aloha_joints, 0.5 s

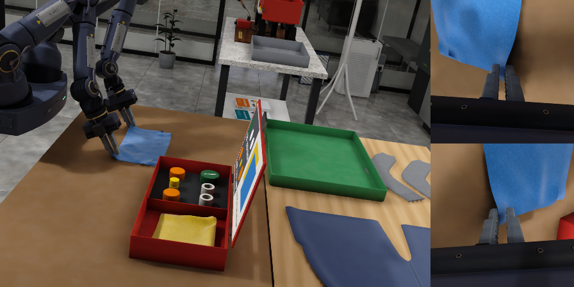R joints -58 80 -53 131 -33 -36 -19, 412 -133 844, 47 -1 -88, 88 -1 47, 11. L joints 2 56 11 130 -138 44 46, 414 127 844, 47 0 -88, -88 0 -47, 8. Torso joints 588. Base. Camera 733 -1647 1573, 0 92 -39, 99 6 13
[0.034, 0.974, 0.193, 2.270, -2.410, 0.770, 0.807, 0.07, -1.005, 1.390, -0.931, 2.282, -0.568, -0.626, -0.324, 0.10, 0.588, 0.000, 0.000, 0.000]

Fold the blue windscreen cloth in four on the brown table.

[-0.034, 0.858, 0.160, 2.280, -2.198, 0.613, 0.658, 0.20, -0.967, 1.191, -0.902, 2.289, -0.790, -0.451, -0.265, 0.20, 0.588, 0.000, 0.000, 0.000]
